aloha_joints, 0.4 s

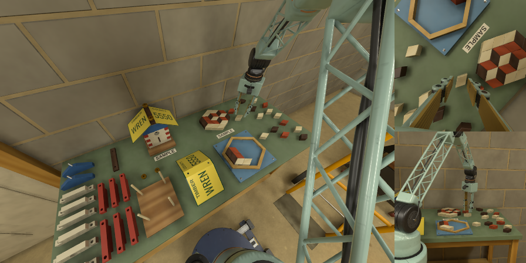R joints -25 42 95 0 44 22, 770 351 72, -1 -1 -100, -6 100 0, 46. Torso joints 47. Base. Camera 46 251 671, 54 34 -77, 53 -85 0
[-0.442, 0.738, 1.654, 0.002, 0.764, 0.382, 0.26, 0.047, 0.000, 0.000, 0.000]

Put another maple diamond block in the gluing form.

[-0.440, 0.755, 1.636, 0.000, 0.746, 0.435, 0.26, 0.047, 0.000, 0.000, 0.000]
